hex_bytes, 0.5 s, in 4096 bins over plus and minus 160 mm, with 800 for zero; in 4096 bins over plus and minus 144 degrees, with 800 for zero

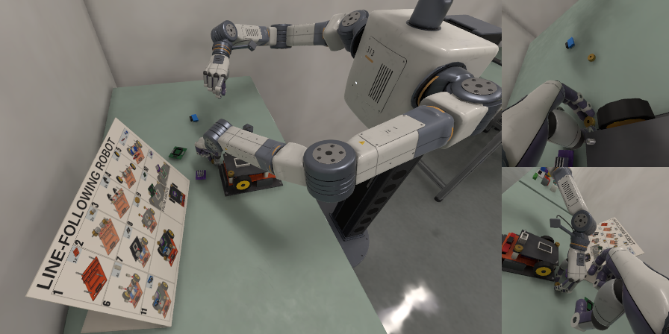R -83 470 753, -4 94 -34, -12 -34 -93, 27, tips 17 18 106, 16 76 107, 6 44 74, -10 40 66, -22 39 59. L -105 640 623, 0 100 0, 50 0 -87, 14, tips 14 -32 125, 24 -59 126, 7 -61 126, -10 -40 66, -22 -39 60. Base. Camera 657, 3 73 68, 100 -4 0

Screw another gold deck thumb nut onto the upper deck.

800800800800800800B79800800800800800800800800800800800800800800800800800800800800800FFF8117AE7DF7F88057ED8018057EC8058067E380A8007D8800800800
